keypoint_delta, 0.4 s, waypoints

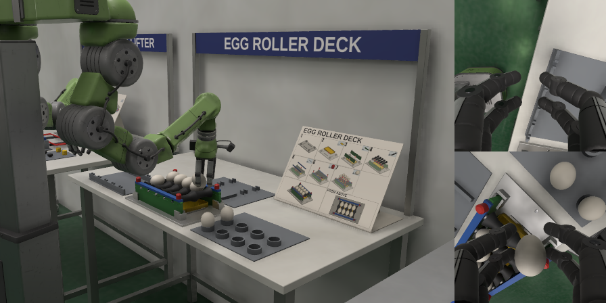R -70 442 1491, -4 97 22, -9 22 -97, 33, tips 18 -24 147, 18 25 147, -18 27 148, -18 -28 147. L -598 445 1896, 0 100 0, 59 0 81, 22, tips 18 18 147, 18 -19 147, -18 -19 147, -18 19 146. Base. Camera 1434, 0 23 97, 100 0 0

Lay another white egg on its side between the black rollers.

R398520539564459553598481552t500500500i500500500m500491497r500510498 L502501502496500495502500502t500500500i500500500m500500500r500500500 B500500500
